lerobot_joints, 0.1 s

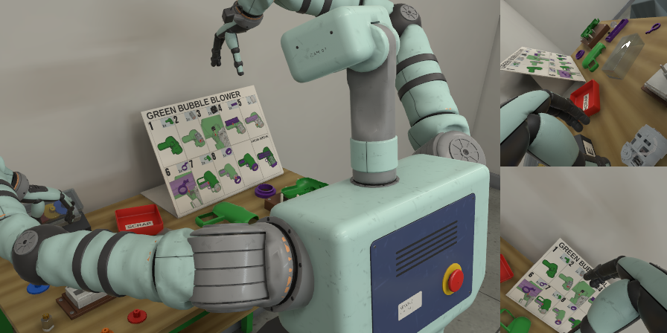R joints 141 52 -91 82 -111 99 -151, 552 -69 430, 0 0 -100, 100 0 0, 81, tips 13 -10 103, 18 89 104, 3 90 105. L joints 71 50 -25 43 135 -112 -41, 632 322 116, 3 -12 -99, -18 98 -12, 44, tips 13 -11 105, 18 -68 106, 4 -68 105. Torso joints 189. Base. Camera -312 508 674, 72 -54 -43, -59 -81 2
{"right_j1.pos": 141.3, "right_j2.pos": 52.4, "right_j3.pos": -90.5, "right_j4.pos": 81.8, "right_j5.pos": -111.3, "right_j6.pos": 98.9, "right_j7.pos": -151.2, "right_grip.pos": 100, "right_thumb_x.pos": 12.6, "right_thumb_y.pos": -10.3, "right_thumb_z.pos": 103.3, "right_index_x.pos": 17.8, "right_index_y.pos": 89.0, "right_index_z.pos": 104.3, "right_middle_x.pos": 3.4, "right_middle_y.pos": 89.6, "right_middle_z.pos": 105.3, "left_j1.pos": 71.2, "left_j2.pos": 50.3, "left_j3.pos": -25.3, "left_j4.pos": 43.1, "left_j5.pos": 135.5, "left_j6.pos": -111.9, "left_j7.pos": -41.0, "left_grip.pos": 55, "left_thumb_x.pos": 13.0, "left_thumb_y.pos": -11.1, "left_thumb_z.pos": 104.8, "left_index_x.pos": 17.7, "left_index_y.pos": -67.9, "left_index_z.pos": 105.5, "left_middle_x.pos": 3.6, "left_middle_y.pos": -67.9, "left_middle_z.pos": 105.2, "t1.pos": 188.7, "forward.pos": 0.0, "left.pos": 0.0, "turn_left.pos": 0.0}

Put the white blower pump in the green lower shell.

{"right_j1.pos": 141.3, "right_j2.pos": 52.3, "right_j3.pos": -90.5, "right_j4.pos": 81.8, "right_j5.pos": -111.3, "right_j6.pos": 98.9, "right_j7.pos": -151.2, "right_grip.pos": 100, "right_thumb_x.pos": 12.6, "right_thumb_y.pos": -10.3, "right_thumb_z.pos": 103.3, "right_index_x.pos": 17.8, "right_index_y.pos": 89.0, "right_index_z.pos": 104.3, "right_middle_x.pos": 3.4, "right_middle_y.pos": 89.6, "right_middle_z.pos": 105.3, "left_j1.pos": 70.3, "left_j2.pos": 49.8, "left_j3.pos": -25.1, "left_j4.pos": 42.9, "left_j5.pos": 134.6, "left_j6.pos": -110.9, "left_j7.pos": -42.3, "left_grip.pos": 55, "left_thumb_x.pos": 13.1, "left_thumb_y.pos": -10.9, "left_thumb_z.pos": 104.8, "left_index_x.pos": 17.6, "left_index_y.pos": -68.1, "left_index_z.pos": 105.7, "left_middle_x.pos": 3.6, "left_middle_y.pos": -67.7, "left_middle_z.pos": 105.4, "t1.pos": 188.7, "forward.pos": 0.0, "left.pos": 0.1, "turn_left.pos": 0.0}
